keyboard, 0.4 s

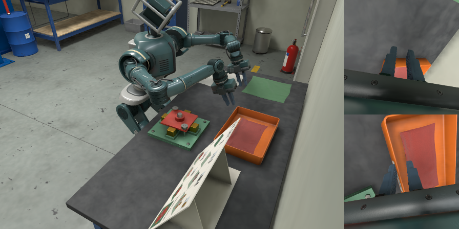R 283 695 1063, 42 90 -9, 77 -41 -48, 20. L 387 694 1253, 31 90 -30, 83 -41 -38, 20. Base. Camera 819, 0 58 81, 100 1 0

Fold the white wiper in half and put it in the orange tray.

B -1 65 1.1
